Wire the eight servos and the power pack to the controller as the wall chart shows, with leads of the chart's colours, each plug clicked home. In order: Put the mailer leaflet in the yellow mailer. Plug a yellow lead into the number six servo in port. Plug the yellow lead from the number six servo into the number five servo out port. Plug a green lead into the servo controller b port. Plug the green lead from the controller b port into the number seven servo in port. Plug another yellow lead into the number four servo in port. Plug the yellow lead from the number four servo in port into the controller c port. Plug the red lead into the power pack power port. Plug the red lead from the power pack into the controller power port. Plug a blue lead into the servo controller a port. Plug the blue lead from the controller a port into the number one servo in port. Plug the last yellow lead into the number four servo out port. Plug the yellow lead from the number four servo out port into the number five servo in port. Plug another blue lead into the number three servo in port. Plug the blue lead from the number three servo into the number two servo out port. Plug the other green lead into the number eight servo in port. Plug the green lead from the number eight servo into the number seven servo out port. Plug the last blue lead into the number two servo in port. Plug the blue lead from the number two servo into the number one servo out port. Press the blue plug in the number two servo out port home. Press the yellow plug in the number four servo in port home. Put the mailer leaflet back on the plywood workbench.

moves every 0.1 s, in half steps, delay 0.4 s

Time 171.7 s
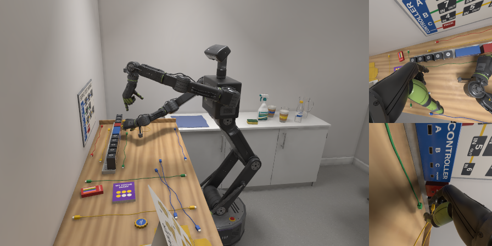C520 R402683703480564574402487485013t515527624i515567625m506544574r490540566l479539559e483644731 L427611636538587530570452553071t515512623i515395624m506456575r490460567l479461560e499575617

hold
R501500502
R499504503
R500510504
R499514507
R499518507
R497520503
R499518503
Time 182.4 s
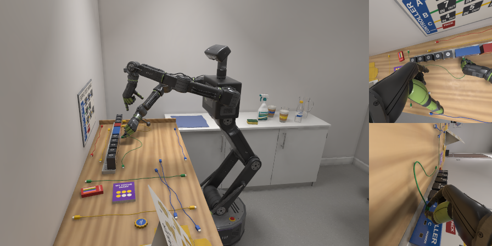C520 R402679667428564473531495405002t515534624i516558625m506545562r490543556l478542551e470608752 L428611636538588530570452553071t515512623i515395624m506456575r490460567l479461560e499575618

R480498500t503525490i503477490
hold
hold
hold
R487500495486506498500
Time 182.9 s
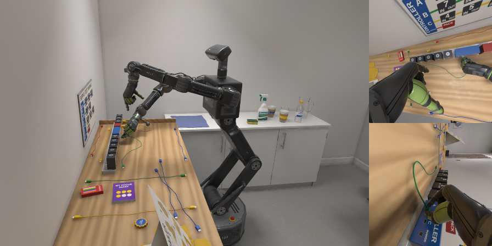C520 R401679668428564473531495405002t514534624i519556625m506545562r490543556l478542551e470608751 L428611637538588530570452553071t515512623i515395624m506456575r490460567l479461560e499576618

R488500492472510497500
R487498495478508499500
R484498494
hold
hold
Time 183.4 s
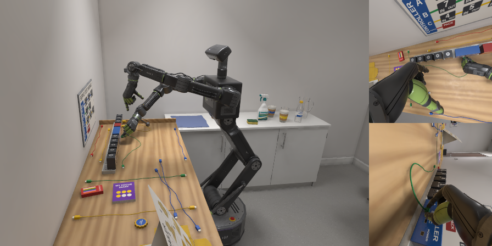C520 R401679668428562469528485405004t512530625i517552623m506545562r490543556l478542551e471614754 L428611637538588530570452553071t515512623i515395624m506456575r490460567l479461560e499576618

hold
hold
hold
R489496490498506501500
R490494489498510501500
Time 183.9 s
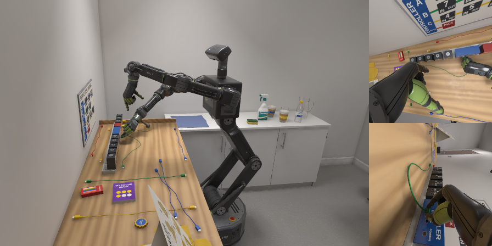C520 R400679668428561468527481405004t511529625i518551623m506545562r490543556l478542551e472616755 L428611637538588530570452553071t515512623i515395624m506456575r490460567l479461560e499576618

R490494489498508501500
R487496491
R487496491
hold
hold
R484496490498506501500
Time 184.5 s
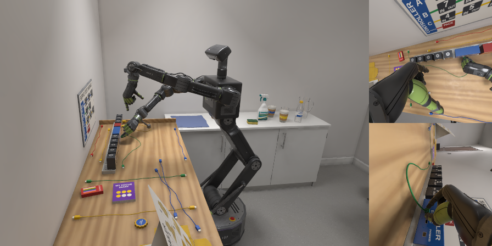C520 R401679668427561470522480404004t511529625i518550623m506545562r490543556l478542551e472618756 L428611637538588530570452553071t515512623i515395624m506456575r490460567l479461560e499576618

R483494486500510500500
R481496487
R478496486t506532489i502486493
R477496489506494504500
R482496491513488505500
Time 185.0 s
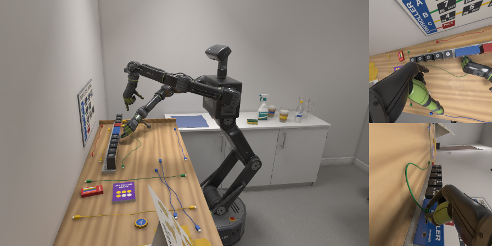C520 R400678667427562471521480404004t511528625i518550623m506545562r490543556l478542551e472619756 L428611637538588530570452553071t515512623i515395624m506456575r490460567l479461560e499576618

R495496498515486504500
R504498500512488503500
R512498501511490504500t502528489i501482490
R516498501510490502500
R513498500507492501500t503526490i502479489
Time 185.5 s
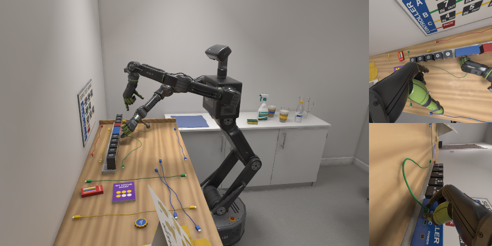C520 R399678666427563474523487404003t515530625i519551623m506545562r490543556l478542551e470613751 L428611636538588530570452553071t515512623i515395624m506456575r490460567l479461560e499576618

hold
R506496499
R502496499
R502496499
hold
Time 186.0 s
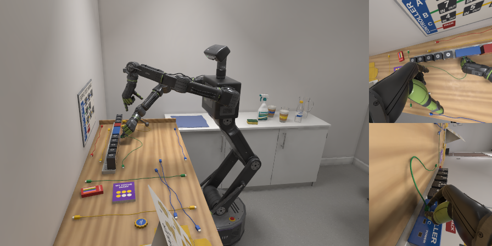C520 R400679666427563474530495405003t514532625i517555624m506545562r490543556l478542551e469608751 L427612636538587530569451553071t515512623i515395624m506456575r490460567l479461560e499575617

Rt503523492i504481491 L504500500
Rt503525490i504479489
Rt502518494i503484493
Rt501511497i502490496
R504496498500502500500i502489496
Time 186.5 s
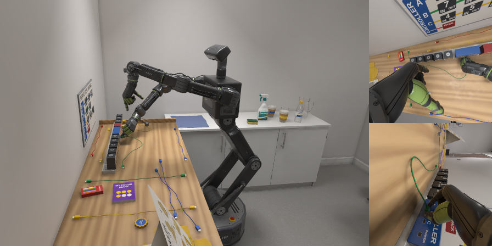C520 R399679666427563473530495405003t514532625i517555624m506545562r490543556l478542551e469608750 L427611636538587530570452553071t515512623i515395624m506456575r490460567l479461560e499575617

R503496497493510499500
R502496495486518498500
R499496494484520499500
R492496493486520498500
R488498492488518499500t501514496i502489495
R486498493491514500500t500517495i502487494
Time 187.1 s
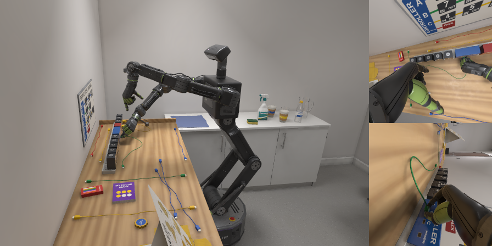C520 R399678666427563475526491404004t514531625i517555624m506545562r490543556l478542551e470612752 L427611636538587530570452553071t515512623i515395624m506456575r490460567l479461560e499575617

R487498495t500521494i502486494
R489498494t501524492i502484493
R499500498t501526491i503482491
R507500501t504530489
R512500503
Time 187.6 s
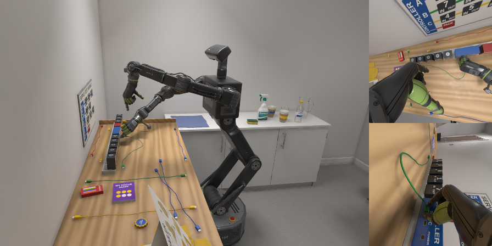C520 R399678665425563480510480402004t514530625i517553623m506545562r490543556l478542551e473622754 L428611637538588530570452553071t515512623i515395624m506456575r490460567l479461560e499576618

R515496504
R514496502t506524491i503483492
R512496501t507525491i504480491
R506496499t507526490i503478489
R504496498
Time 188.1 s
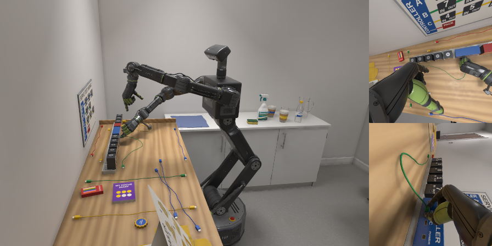C520 R399679666424562480510480402003t512532625i516554624m506545563r490543556l478542551e474624757 L427612636538587530569451553071t515512623i515395624m506456575r490460567l479461560e499576618

hold
R502496499i504479490
hold
Rt507522492i504482492
Rt506514496i502489496
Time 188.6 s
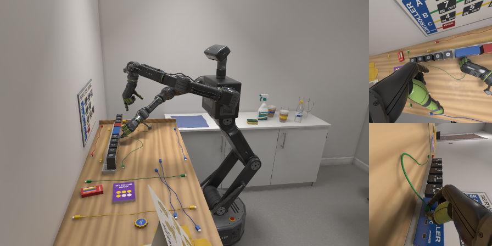C520 R399679666424562480510480403002t512533624i517555624m506545563r490543556l478542551e474624757 L427611636538587530570452553071t515512623i515395624m506456575r490460567l479461560e499575617

Rt506512497i502490496
Rt503509498i501492497
Rt500503499i500497499
Rt499499500i500501500
Rt499497500i499503500
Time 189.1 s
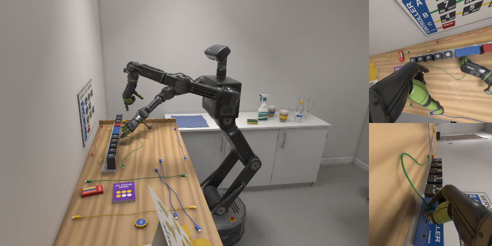C520 R399678666424562479510480403003t513533625i516556625m506545563r490543556l478542551e474623757 L427611636538587530569452553071t515512623i515395624m506456575r490460567l479461560e499575617

Rt500497500i500503500
hold
hold
Rt501500500i500502500m500500502r500498502l500499501
Ri499503500m500499507r500498506l500500503
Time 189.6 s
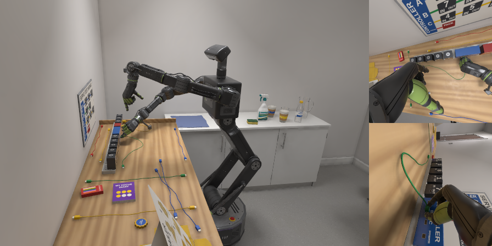C520 R399678666424562479510480403007t513530625i516558625m506545563r490543556l478542551e474623757 L427611636538587530570452553071t515512623i515395624m506456575r490460567l479461560e499575617

R506498499503496501500t502501500m500499505r500499505l500499504
R509496500506490499500i499502501m500497505r500499503l501497504
R510494502511484499500m500498504r500500505l501498505
R508492503513482500500m500499504
R508494503513484500500r500500504
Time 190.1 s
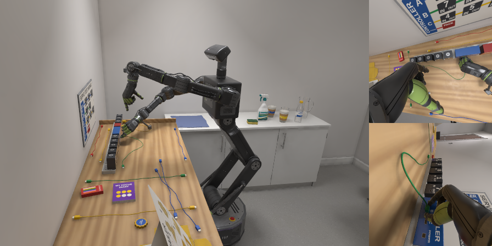C520 R399678666424562479510480402010t513528625i516562625m507544567r490541559l478541553e474623757 L427612636538587530570452553071t515512623i515395624m506456575r490460567l479461560e499576618

R508494503511488499500m500501502l500500502
hold
Rm500501502
R503498501
hold
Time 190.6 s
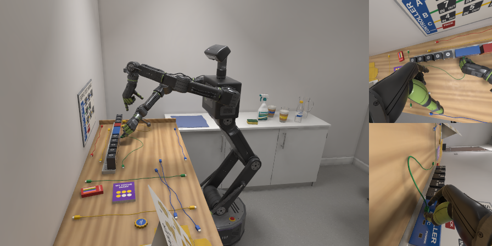C520 R401678667427564475524490403009t515529625i515563626m507542572r490540565l479539559e470611754 L427612636538587530570452553071t515512623i515395624m506456575r490460567l479461560e499575618

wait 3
R502498499
R501500497
R501502497
R499502498
hold
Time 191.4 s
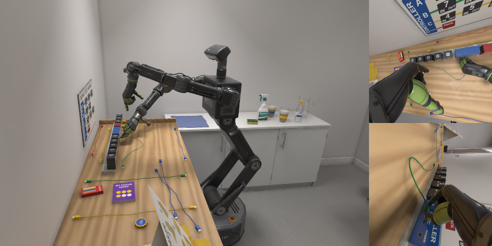C520 R401678667428565475525492404009t515529625i515563626m507543574r490540566l478539560e470609753 L427611636538587530570452553071t515512623i515395624m506456575r490460567l479461560e499575617

hold
hold
Rt501506500i501494500
hold
Rt500506500i501493500
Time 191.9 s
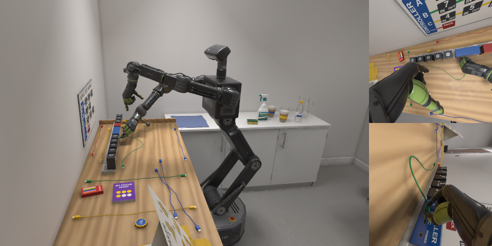C520 R400678667428565475525492404009t515529625i515563626m507543574r490540566l478539560e470609752 L427611636538587530570452553071t515512623i515395624m506456575r490460567l479461560e499575617

Rt500502499i500497499
Rt501511496i502488496m500500499r500500499l500500499
Rt502521492i504480491m500500497r500500497l501500497
Rt503527489i505475488
Rm500500497r500500497l501501497
Rm500500497r500500497l501500497
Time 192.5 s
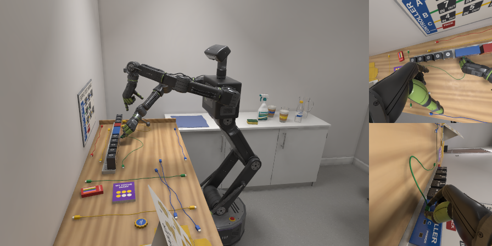C520 R400678667428565475525492404003t515533625i516558626m507543574r490540566l478539560e470609752 L427611636538587530570452553071t515512623i515395624m506456575r490460567l479461560e499575617

Rm500500497
Rm500500497r500500497l500500498
hold
Rm500500497r500501497l500500498
hold
Rm500500497l500501498
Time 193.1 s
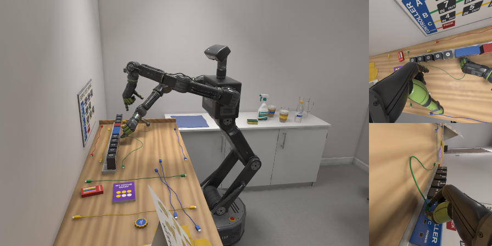C520 R400678667428565475525492404001t514534624i516557625m507543569r491540561l479539555e470609752 L427611636538587530570452553071t515512623i515395624m506456575r490460567l479461560e499575617

R504494500t505526489r499501498
hold
Rm500501498r499501499l500501499
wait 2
R505498502r500502499
R504500505
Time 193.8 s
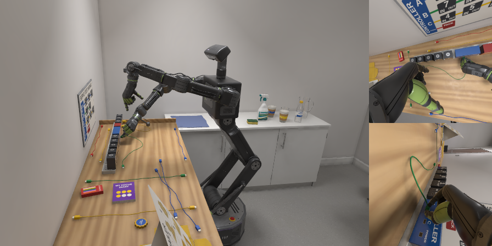C520 R400678667428565475525492404001t515534624i516557625m507544564r490541556l479541552e470609752 L427612636538587530569452553071t515512623i515395624m506456575r490460567l479461560e499575617

R500502504
R495500504
R493500503
R490498502
R490498502
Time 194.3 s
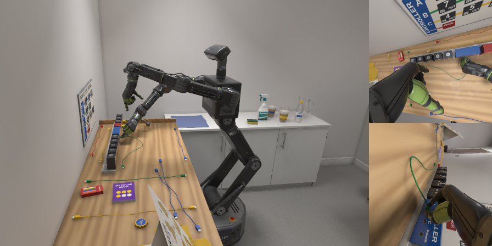C520 R400678667428565475526491404001t515535624i516557625m507545563r490543556l478541551e470609752 L427611636538587530569452553071t515512623i515395624m506456575r490460567l479461560e499575617

R491498504
hold
hold
R489500505501498502500
R487500506
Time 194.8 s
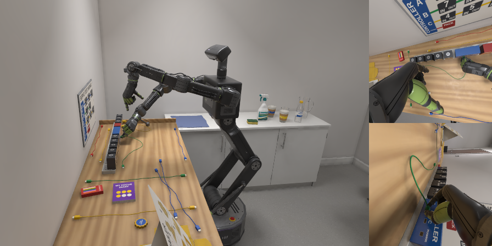C520 R400679667428565475526491404001t515535624i516558625m507545563r490543555l478541551e470609751 L428611636538588530570452553071t515512623i515395624m506456575r490460567l479461560e499576618

R486498504503498501500
R486498502t503524491
R486500502500504500500
R487500501
R495500503
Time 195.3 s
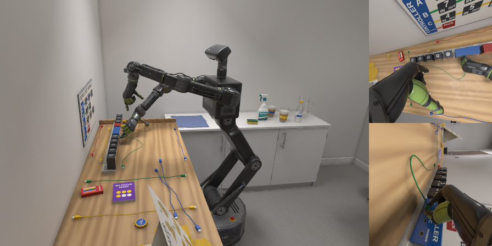C520 R399679667429565473528491404001t516536624i516558625m507545563r490543555l478541551e469609750 L428611636538588530570452553071t515512623i515395624m506456575r490460567l479461560e499576618

R503498501501504502500
R506498499
R511496499
R511496499500502500500
R508496498
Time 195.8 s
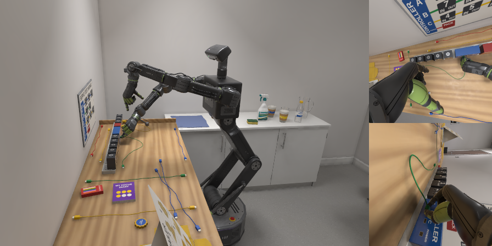C520 R399679667429565474527491404001t517536624i516558625m507545563r490543555l478541551e469608749 L428611636538588530570452553071t515512623i515395624m506456575r490460567l479461560e499576618

R504496498
R499496498
R499496498
Rt502524490
hold
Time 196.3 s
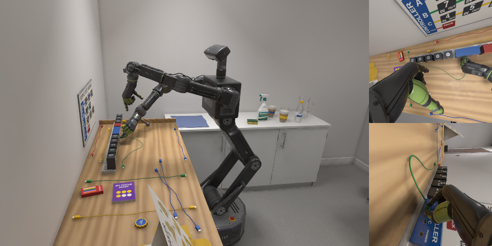C520 R400679667428565475525492404001t516535624i516558625m507545563r490543555l478541551e470609751 L427612636538587530570452553071t515512623i515395624m506456575r490460567l479461560e499575617

hold
Rt500513496i502487496 L503506492496502502500t500488501i500512501
Rt500499500i500499500 L503512483492506502500
R502492499t500498500i500502500 L504526470486510502500t500486501i500513501
R504486500t500496500i500504500 L500538458479512503500t500488500i500511500
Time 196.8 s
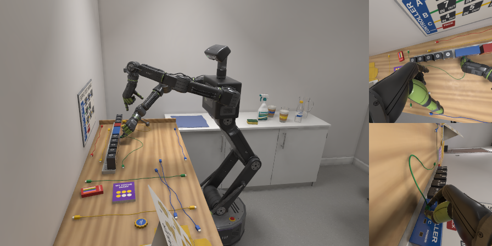C520 R400678667428565475526492404001t516535624i516558625m507545563r490543555l478541551e469609751 L427611636538587530570452553071t515512623i515395624m506456575r490460567l479461560e499575618

R512472501 L499548445474516505500t500487500i500512500
R521458503 L499552441470518507500t500488500i500511500
R526440512498502501500m500499504r500498504l500500502 L501556440468518506500t500489500i500511500
R531434525495502498500t499500500l500499503 L498556444468518506500t500490500i500512500
R533432547488504497500m499499508r500498507l501498506 L493554448468518508500t500491500i500511500
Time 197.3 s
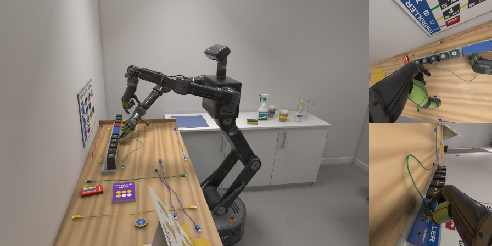C520 R400677667428565475526492404006t516532625i516561626m507545563r490543555l478541551e469608751 L427619629538591515574460553044t515494624i515414626m506456575r490460567l479461560e500578613

R533436566482506495500r500500504 L493554451467518509500t500491500i500506500e501516484
R533444580478508495500r500500504l500500503 L492554453466516507500t500500499i500504499
R534448588476508496500m500501503r500500502l500500502 L492552455467514509500t501491498i502512497m500500498r500499498l500500499
R536452591476510496500m500500502r500500502l500500502 L491554458468516508500t500499500i500503500m500500499r500500499l500501500
R539450588476510496500m500500502r500500502 L493552461468516508500t501489498i501509498m500500498r500500498l500500499
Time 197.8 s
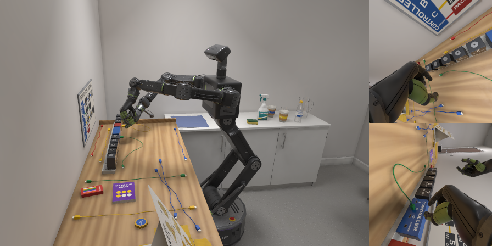C520 R407661674428564473523485404008t515531625i516563626m506543569r490541561l479540555e472599764 L425634612533593482585480549020t515478624i515431626m506457574r490460567l479461560e501583604

R542450586477508498500m500500502 L494552463467514509500t500501501i499494501m500500501r500500501l500500501
R546450585478508499500r500499501 L495554465467512509500i499495501
R548452584479510498500r500499501 L495558469468510508500
R549452581479510498500l501500501 L497566475473510508500e494554505
R550452580480510500500 L500578480482508508500e496570506
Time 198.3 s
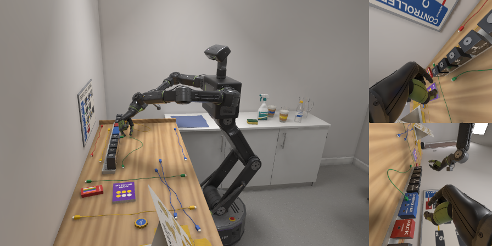C520 R417646700428560465513462408008t515531625i516563626m506543573r490541565l478539559e492601796 L421650598520582447592502538006t516469623i516440624m506457573r490460565l479461559e501590601

R552452579481510502500 L502590481488504508500e500582509
R555452576483510501500 L500590487493502503500e499576522
R559450574483510501500 L499580489e496562530
R562448573484512503500 L497556493
R565448569486512502500 L498534496
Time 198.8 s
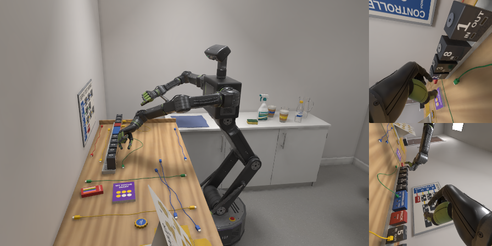C520 R430633723424552461505446416008t515531625i516563626m506543574r490540566l479539560e518601813 L419669591511570429594515530013t515473624i515433626m506457574r490460566l479461560e501605602

R566448566486512502500 L501514497
R565450565487512501500
R559454561488510503500e600488491
R550460552490508502500
R535472537492506502500
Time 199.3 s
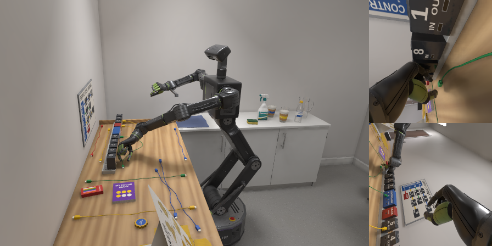C520 R446620743419545463498434425008t515531625i516563626m506543574r490540566l479539560e548597819 L418683590511569428594515529013t515473624i515433626m506457574r490460566l479461560e500616608

R521482521496504500500
R510490508
hold
hold
hold
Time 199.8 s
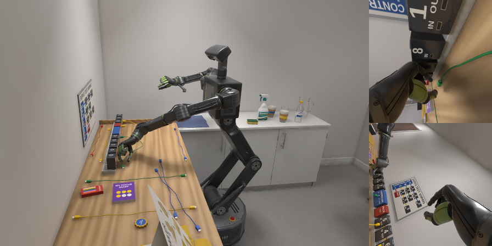C520 R457611756416541465494428430008t515531625i516563626m506543574r490540566l479539560e566594816 L418683590511569428594516529013t515473624i515433626m506457574r490460566l479461560e500616608

hold
L503500497
L502504495
L503508492
L502512490
L502514490498498501500
L501516493
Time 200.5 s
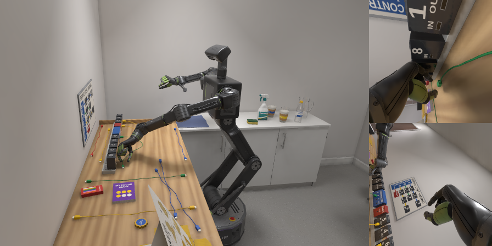C520 R458610756416541465493428431008t515531625i516563626m506543574r490540566l479539560e568594816 L418683589511569428594516529013t515473624i515433626m506457574r490460566l479461560e500617608

L501516497
L501512497
L502508499
L502506499
hold
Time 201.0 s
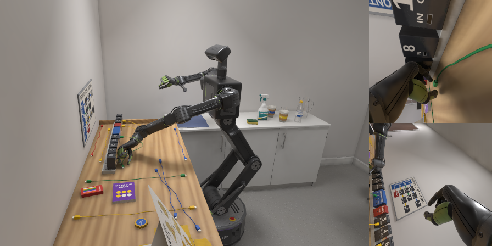C520 R458610756416541465493428431008t515531625i516563626m506543574r490540566l479539560e568594816 L418687587511568428594516530013t515473624i515433626m506457574r490460566l479461560e500620610

L504504498502500499500
hold
Lt500495500i500502500
hold
Lt500495500
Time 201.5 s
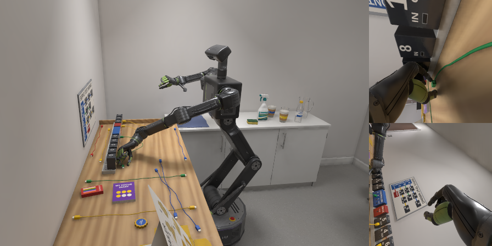C520 R458610756416541465493428431008t515531625i516563626m506543574r490540566l479539560e568594816 L418688587511568428594516530014t515473624i515432626m506457574r490460566l479461560e501621611

Lt501496500
L502500499t502496500
Lt502496500
Lt502496500
Lt502496500
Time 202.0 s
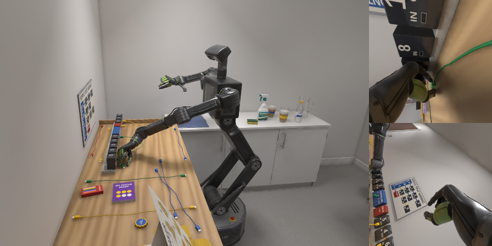C520 R458610756416541465493428431008t515531625i516563626m506543574r490540566l479539560e568594816 L418689587511569428594516530008t513468624i515434626m506457574r490460566l479461560e501622611

Lt502496500
Lt502496500
Lt502496500
Lt501496500
Lt501495500
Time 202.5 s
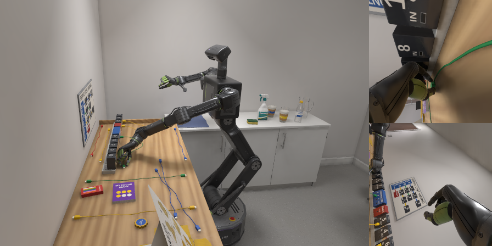C520 R458610756416541465493428431008t515531625i516563626m506543574r490540566l479539560e568594816 L418689587511569428594516530004t513464624i515434626m506457574r490460566l479461560e501622611

Lt502495498i501508498r500500499l500500499
Lt503487494i503517495m500500497r500500497l500500497
Lt503484492i503521493l501500497
Lt502490496i502512497m500500497r500500497
Lm500500497r500500497l501499498
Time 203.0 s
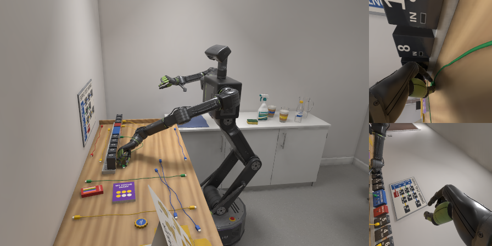C520 R458610756416541465493428431008t515531625i516563626m506543574r490540566l479539560e568594816 L418689588511569428594516530000t513460625i515433626m506457574r490460566l479461560e501622611

Lm500500497l501499498
Lm500500497r500500497l500500498
Lm500500497r500500497l500500498
Lt501495499i501506499m500500499r500500499l500500499
Lt499500500i499500500m500500502r500500502l500500501
Lt500501500i500499500m500500502r500500502
